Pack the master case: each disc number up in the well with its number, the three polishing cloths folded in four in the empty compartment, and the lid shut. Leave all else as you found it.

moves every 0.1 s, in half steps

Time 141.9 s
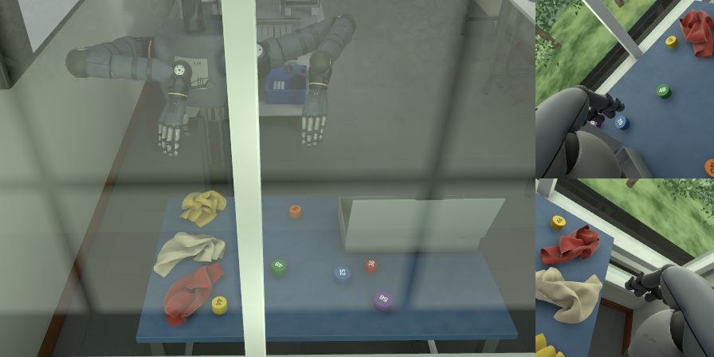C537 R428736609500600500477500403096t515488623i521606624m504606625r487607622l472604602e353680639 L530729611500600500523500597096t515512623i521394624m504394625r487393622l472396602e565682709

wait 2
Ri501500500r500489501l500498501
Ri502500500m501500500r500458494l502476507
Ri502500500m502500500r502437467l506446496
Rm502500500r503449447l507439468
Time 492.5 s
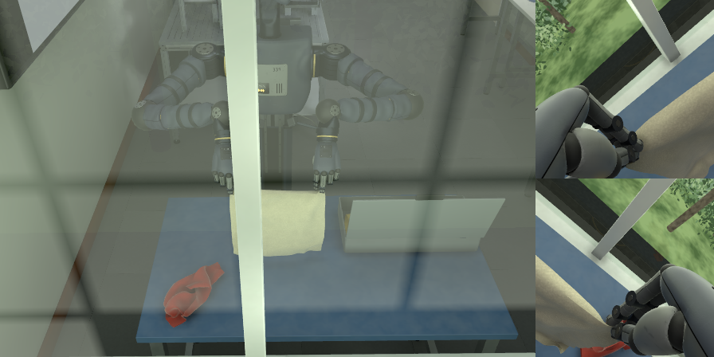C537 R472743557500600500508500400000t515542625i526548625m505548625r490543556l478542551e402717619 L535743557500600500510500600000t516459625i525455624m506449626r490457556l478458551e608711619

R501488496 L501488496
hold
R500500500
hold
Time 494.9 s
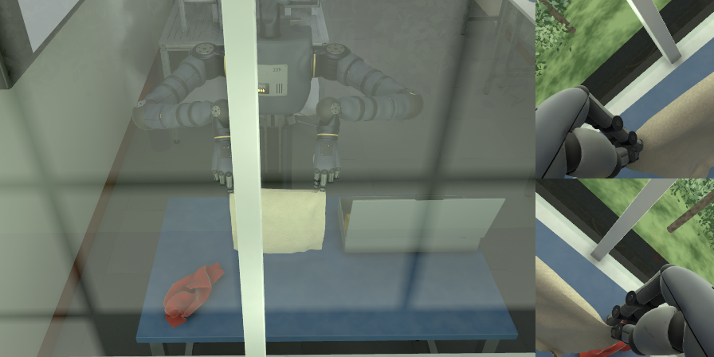C537 R473742556500600500508500400000t515542625i526548625m505548625r490543556l478542551e403716619 L535742557500600500510500600000t516459625i525455624m506449626r490457556l478458551e608710619

R500510452 L500510450
R501518439 L501518439
R500524450 L500524450
R499536504 L500536506
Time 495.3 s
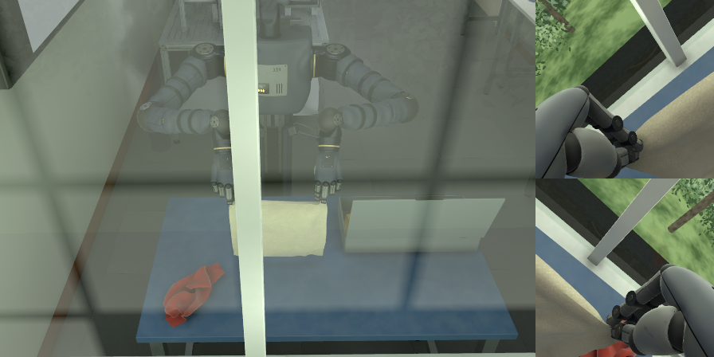C537 R473745545500600501508501400000t515542625i526548625m505548625r490543556l478542551e407717617 L535745546500600501510499600000t516459625i525455624m506449626r490457556l478458551e603712616

R499548565 L501548565
R498554597e453534537 L502554596
R501556600e457528536 L499556601
R501562594 L499562594500498500500t503470486
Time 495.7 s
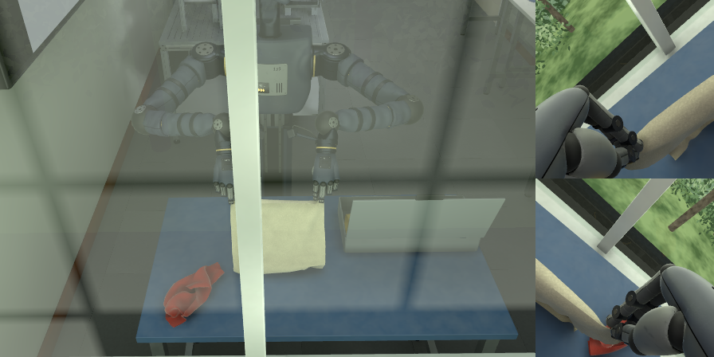C537 R473756562500600499508499400000t515542625i526548625m505548625r490543556l478542551e399724623 L535756563500600500510500600000t516459625i525455624m506449626r490457556l478458551e610718622

R500566590 L500566590e528524531
R500566590 L500566590
R501566594 L500564592
R500566592 L500566592
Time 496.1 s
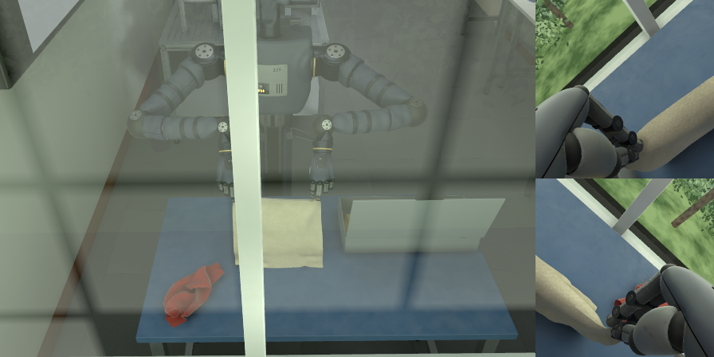C537 R473771582500600500508500400000t515542625i526548625m505548625r490543556l478542551e393732631 L535770582500600500509500600000t516459625i525455624m506449626r490457556l478458551e616724629

R499568586 L501568585
R500566569 L500566569
R500558550e493524525 L499558552
R500534527 L500536529
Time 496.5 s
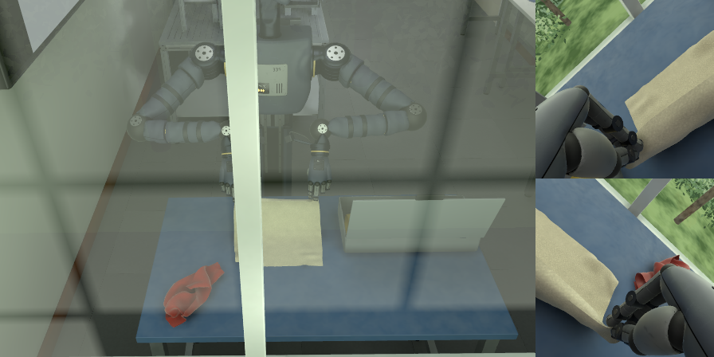C537 R472784597500600500508500400000t515542625i526548625m505548625r490543556l478542551e390740638 L535784597500600500509500600000t516459625i525455624m506449626r490457556l478458551e618731635

R501512510
hold
hold
hold
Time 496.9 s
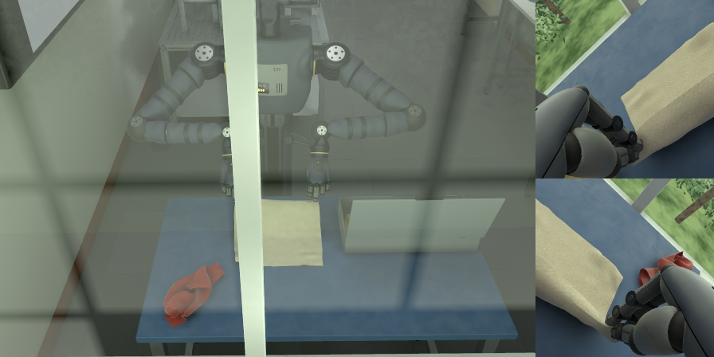C537 R472786598500600500508500400000t515542625i526548625m505548625r490543556l478542551e390740639 L535786599500600500509500600000t516459625i525455624m506449626r490457556l478458551e618732635

hold
hold
hold
R500500492 L500500492
R499502482 L499502484
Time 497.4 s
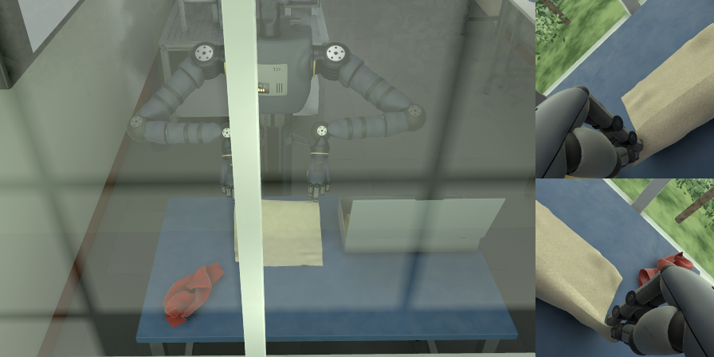C537 R472786597500600500508500400000t515542625i526549625m505548625r490543556l478542551e390740639 L535786598500600500509500600000t516459625i525455624m506449626r490457556l478458551e618732635

R498502471 L499502475
R500502465 L500502466e495492489
R499504456 L499504456e494492487
R499508448 L500510450e490496486
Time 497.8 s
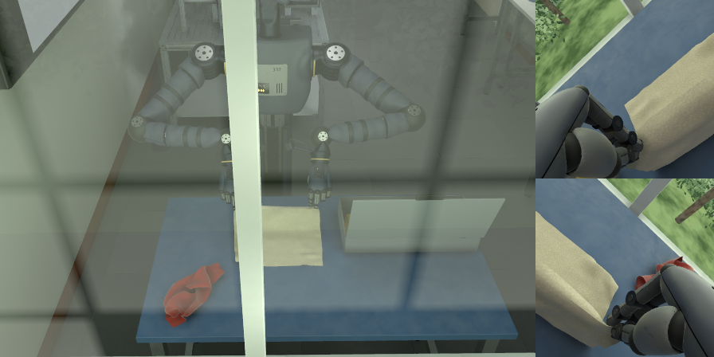C537 R472787589500600500508500400000t515542625i526548625m505548625r490543556l478542551e392740637 L535787590500600500509500600000t516459625i525455624m506449626r490457556l478458551e616731633

R498514444 L499514448
R498518446 L500518450
R500522450 L498522452
R498526452 L499526454
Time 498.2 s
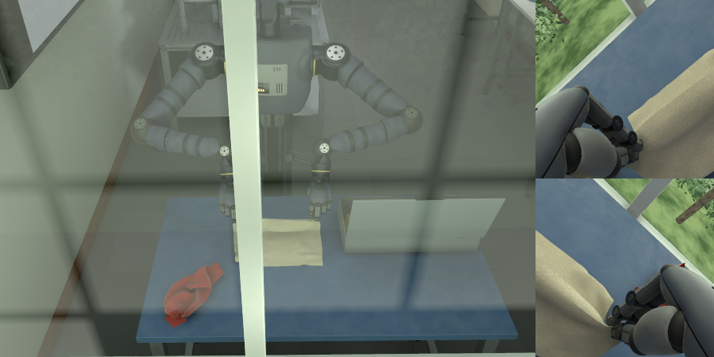C537 R472791577500600500508500400000t515542625i526548625m505548625r490543556l478542551e395740634 L534791579500600500509500600000t516459625i525455624m506449626r490457556l478458551e614732630

R499530454 L499530456
R499532456 L500532458
R499532461e516502489 L499532461
R498532465 L500532465
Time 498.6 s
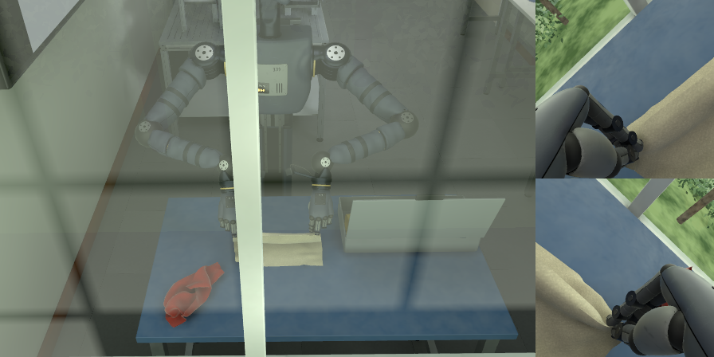C537 R472798568500600500508500400000t515542625i526548625m505548625r490543556l478542551e398741632 L534798570500600500509500600000t516459625i525455624m506449626r490457556l478458551e610734628

R498532467 L501532468
R500534471 L500532473
R499530475 L499530477
R499528482 L499530482e487506491
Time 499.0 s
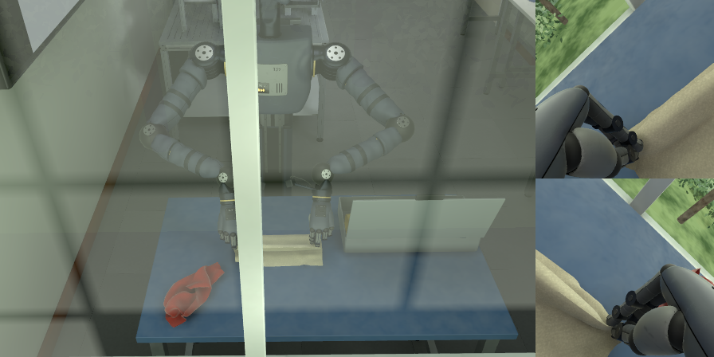C537 R472804562500600500508500400000t515542625i526548625m505548625r490543556l478542551e402743631 L534804564500600500509500600000t516459625i525455624m506449626r490457556l478458551e607737627

R500528485 L497528484
R498528486 L500526485
R499522490 L502522491
R500518494 L500518494
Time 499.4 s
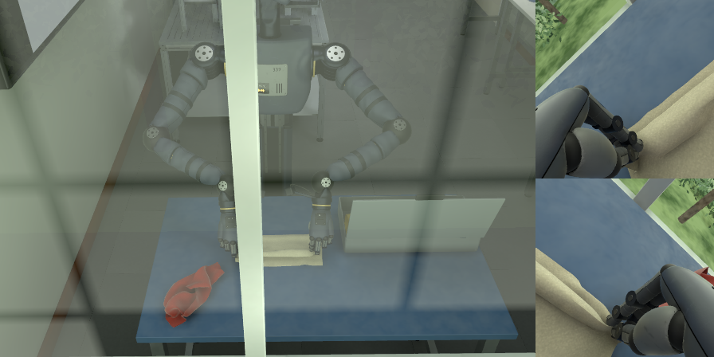C537 R472810559500600500508500400000t515542625i526548625m505548625r490543556l478542551e405746630 L534810561500600500509500600000t516459625i525455624m506449626r490457556l478458551e604739626

R501512496 L499512496
R499508498 L499508498
R499504498 L500504500
L500502500
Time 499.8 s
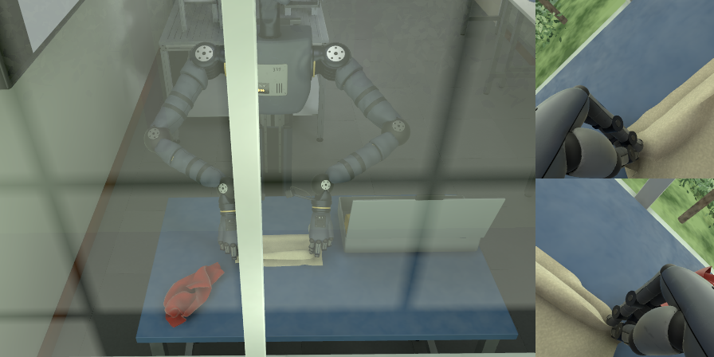C537 R472812558500600500508500400000t515542625i526548625m505548625r490543556l478542551e405746630 L534812561500600500509500600000t516459625i525455624m506449626r490457556l478458551e603740626

R500500500
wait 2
R500500500 L501500496
R499500498 L500500494
L500498492
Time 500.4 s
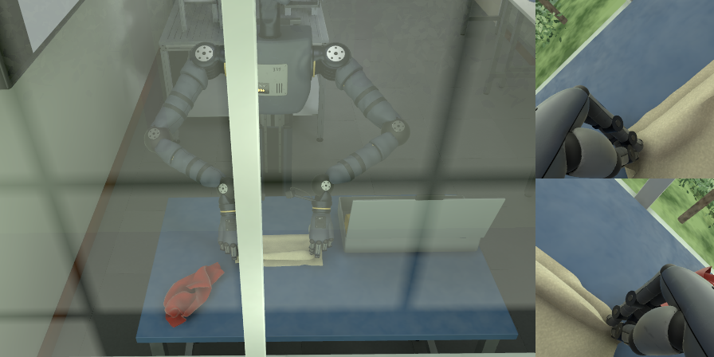C537 R472812558500600500508500400000t515542625i526548625m505548625r490543556l478542551e406746630 L534812560500600500509500600000t516459625i525455624m506449626r490457556l478458551e603740625

L500498492
L500500494
hold
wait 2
R499500498t503526488i495490496m500489493r500500501 Lt502474488i496506497m499513493r500500501
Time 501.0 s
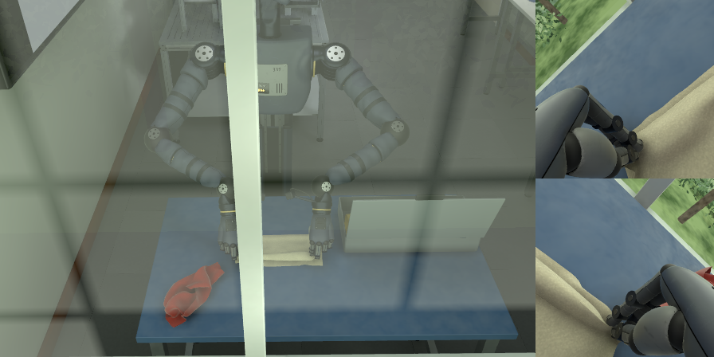C537 R472812558500600500508500400000t515542625i526548625m505548625r490543556l478542551e406746630 L534812559500600500509500600000t516459625i525455624m506449626r490457556l478458551e602740625

Rt501509495i498501499m501503497r500500503l501498502 Lt501491495i498496500m500500497r500501502l501502502
Rt500488499i498516501m501517500r500498508l501498505 Lt500512499i499480502m501485499r500501505l500501504
Rt500480500i498522500m501518500r500499506l501498507 Lt500519500i501477502m502483499r500502505l500502505
Rt500477501i499520499m501521501r500499503l500499506 Lt500522501i501480501m501480501r500501504
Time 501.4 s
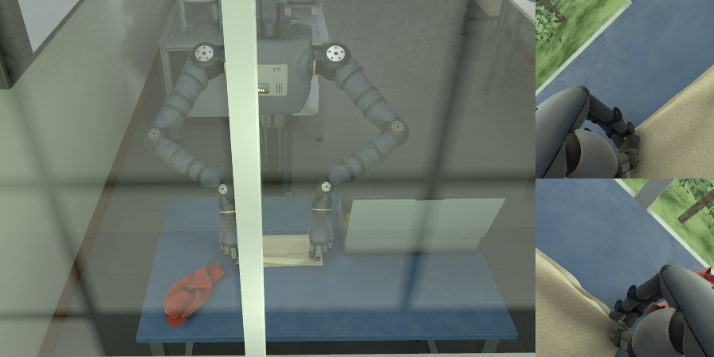C537 R472812558500600500508500400012t515534624i524561626m506562625r490541562l479539556e406746630 L534812559500600500509500600013t515467624i524441626m506438624r490458560l478460555e602740625

Rt500487501i499512499m500510501r500500502 Lt500512501i500488500m500490501l500500502
Rt500496500i500503500m500504500r500500502 Lt500503500i499495499r500500502l501500502
Rr500500502l500500501 Lr500500502
Rt500501500r500500502 Lm500501500r500500502l501500502
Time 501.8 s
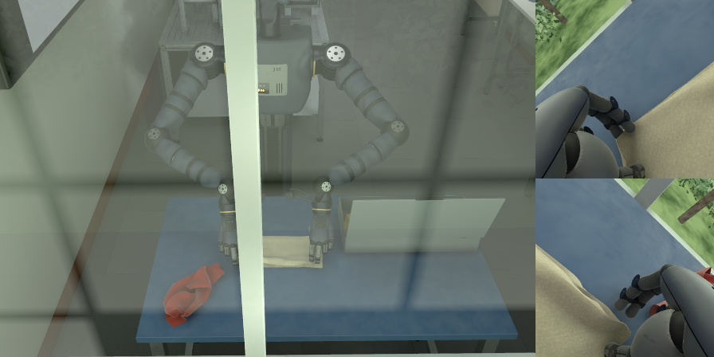C537 R472812558500600500508500400035t515521625i524572626m506572625r490541564l479539559e406746630 L534812559500600500509500600035t515478624i524429626m506428625r490459563l478461557e602740625

Lr500500502l500500502
Rr500499501
hold
Lr500501501
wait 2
R501496502t500497500i500503500m500503500 L500494500t500503500i500497500m500497500
R501490502 L500490500
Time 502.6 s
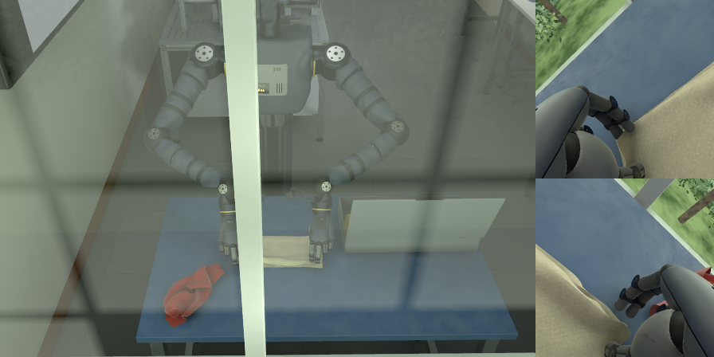C537 R472812558500600500508500400035t515522625i524572626m506572625r490540566l479539560e406746630 L534812559500600500509500600035t515478624i524428625m506428625r490460566l478461560e603740625

R500484500 L500484500
R500480500500498500500 L498480501500502500500
R501474502500496500500 L498476501500504500500
R504472505500494500500t500497500i500503500m500503500 L496474501500506500500t500504500i500496500m500496500
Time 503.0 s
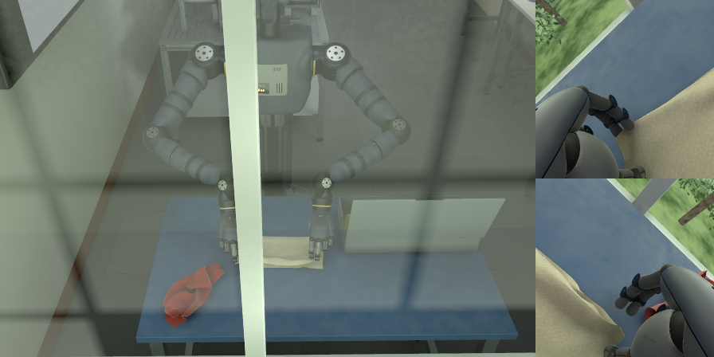C537 R472808558500600500510500400040t515519625i524574626m506574625r490540566l479539560e404745630 L534808559500600500510500599040t515480624i524426625m506426625r490460566l478461560e604738625

R505472511500488500500t500488500i500512500m500512500e486480496 L494472500500510500500t500512500i500488500m500488500
R508474519500482500500t500488500i500512500m500512500 L492472500500516500500t500513500i500487500m500488500
R509476524500478500500m500509500 L488474502500522500500i500491500
R513478529500472500500 L484478503500528500500
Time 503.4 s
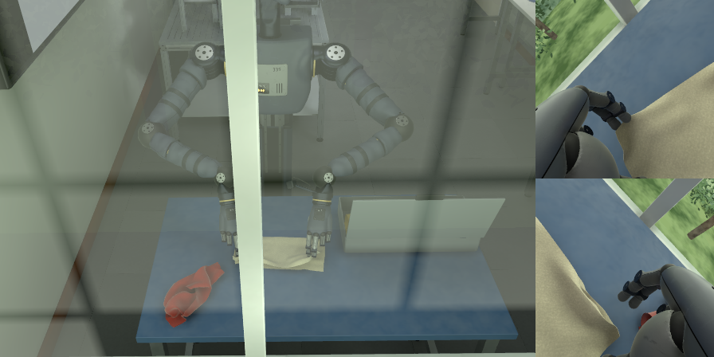C537 R473802562500600500521500402063t515508625i524586626m506586625r490540566l479539560e401741630 L532802559500600500522500598064t515493624i524413625m506414625r490460566l478461560e605735624

R516478531500468500500 L484478501500530500500e506474492
R516478531500466500500t500499500 L484480501500532500500e503472491
R516480533502466499500i500501500 L483478499500534500500
R515480535502466499500 L483480499500534500500
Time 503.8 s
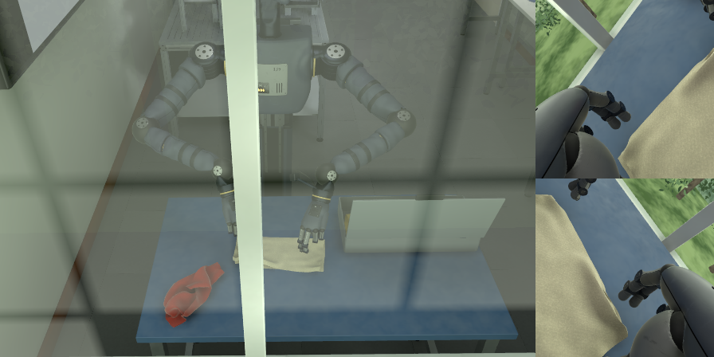C537 R477798569500600500545500411066t515506625i524587626m506587625r490540566l479539560e396737631 L528798559500600500544500590066t515494624i524413625m506413625r490460566l478461560e606729622

R517480535500466500500 L482480501501532502500
R516480533500468500500 L482480501501532502500
R515482529502472499500 L484480501500528500500
R511484522502476499500 L488484502500524500500
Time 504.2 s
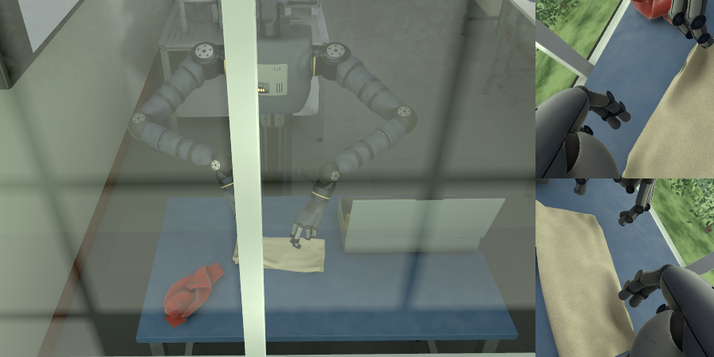C537 R480793576500600500565500424066t515506625i524587626m506587625r490540566l479539560e394733631 L525793559500600500564500577066t515494624i524413625m506413625r490460566l478461560e606725620

R508490519500482500500 L490490501500518500500
R506492513500488500500 L494492500500512500500
R502496508500492500500
hold
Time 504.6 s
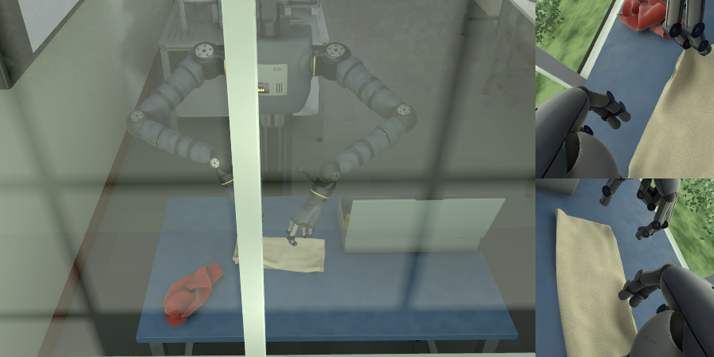C537 R481792579500600499572500431066t515506625i524587626m506587625r490540566l479539560e393731631 L523791559500600500571500570066t515494624i524413625m506413625r490460566l478461560e605724619

hold
hold
R508502500500494500500 L496502499500508500500
R516506499500488500500 L491506498500516500500
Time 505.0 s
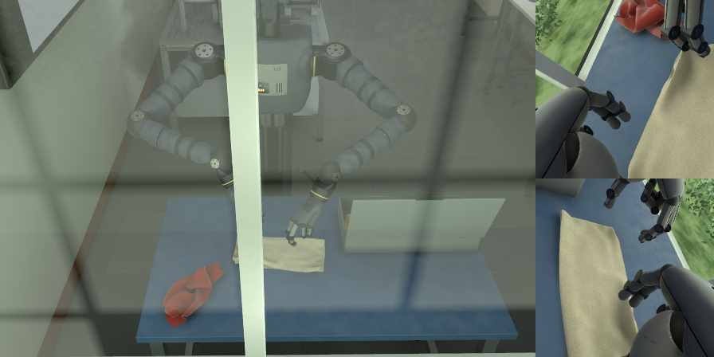C537 R482792579500600499575500433066t515506625i524587626m506587625r490540566l479539560e393731631 L523792559500600500574500568066t515494624i524413625m506413625r490460566l478461560e605724619

R525510501500480500500e518496482 L484508494500524500500
R532512501500474500500e520490477 L481510493500528500500
R534512500500470500500e528494475 L479510492500532500500
R534514502500470500500 L479512492500532500500
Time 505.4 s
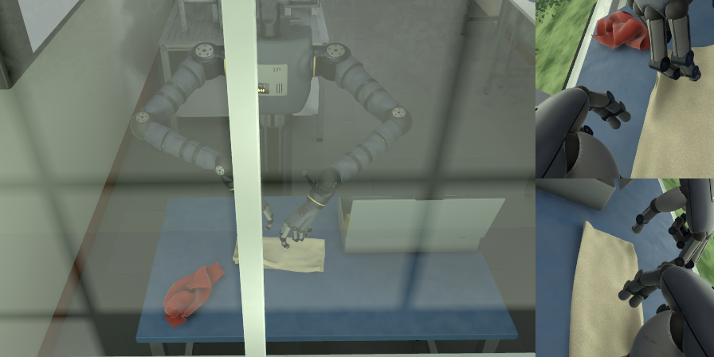C537 R489795579499600500586500449066t515506625i524587626m506587625r490540566l479539560e398730627 L519794557500600500586500550066t515494624i524413625m506413625r490460566l478461560e601724616

R536514502499470498500 L481512493500532500500
R534514502500472500500 L481512493500534500500
R532514501500474500500 L479510492500534500500
R532518501500476500500 L479512494500532500500e464510486
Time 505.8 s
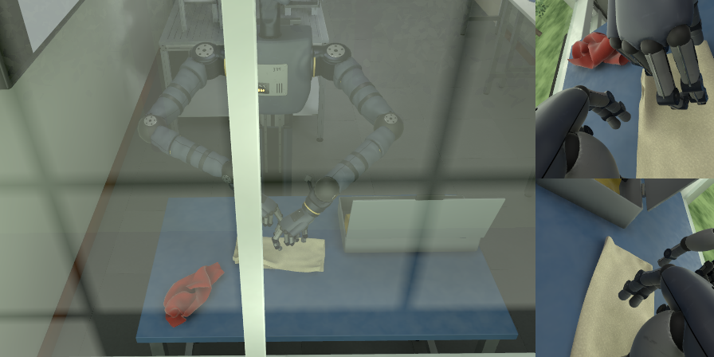C537 R496798579500600500595500468066t515506625i524587626m506587625r490540566l479539560e404731623 L514797556500600500596500528066t515494624i524413625m506413625r490460566l478461560e594728614

R529524500500478500500 L478516496500530500500
R527528500500480500500 L478518496500528500500
R525528499501484502500 L477526499500526500500
R525530499501486502500 L475532501499524498500
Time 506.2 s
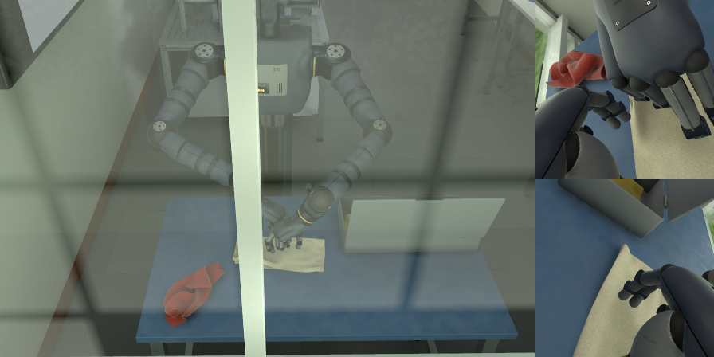C537 R502804579499600500598501481066t515506625i524587626m506587625r490540566l479539560e412735620 L509802555500600500600500507066t515494624i524413625m506413625r490460566l478461560e585731611

R523530499500486500500 L473536502499524498500
R519528501500486500500 L475534501499522498500
R515524500500490500500 L480532502499518498500
R510522499500494500500 L486528502500512500500
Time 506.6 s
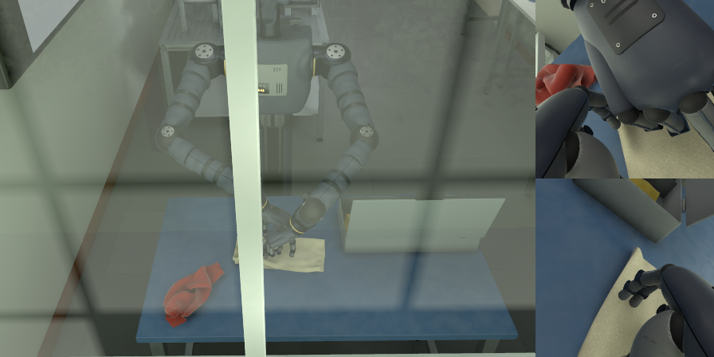C537 R506810579499600500600501490066t515506625i524587626m506587625r490540566l479539560e418739619 L504809555501600500600499492066t515494624i524413625m506413625r490460566l478461560e575736609

R504520501 L492524500500506500500
R501518502 L498520501
R500516500 L500516500
R500512500 L500514500
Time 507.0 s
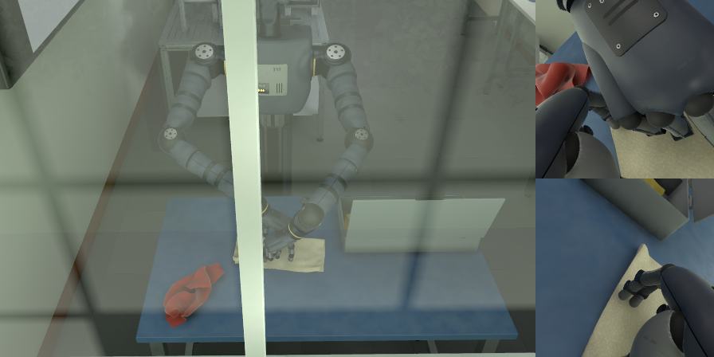C537 R506814579499600500600501491066t515506625i524587626m506587625r490540566l479539560e420741620 L504813555501600500600499491066t515494624i524413625m506413625r490460566l478461560e571739610

R500510500 L500512500
R500508500 L500510500
R500506500 L500508500
L500506500
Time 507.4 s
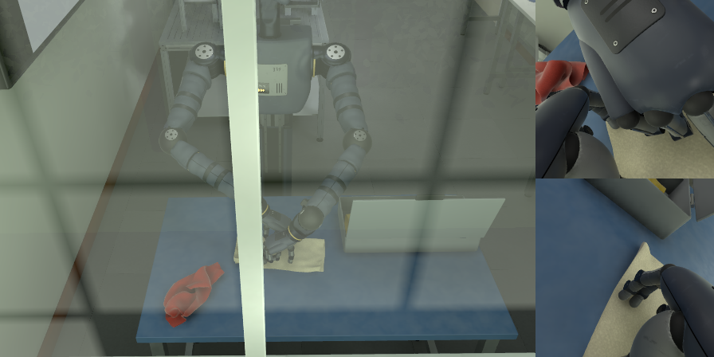C537 R506815579499600500600501491066t515506625i524587626m506587625r490540566l479539560e420742620 L504815555501600500600499491066t515494624i524413625m506413625r490460566l478461560e569740610

R500506500
Lm500499500
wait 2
Rm500501501
Rt500504500i500496500m500495501 Lt500494500i500505500m500505500
hold
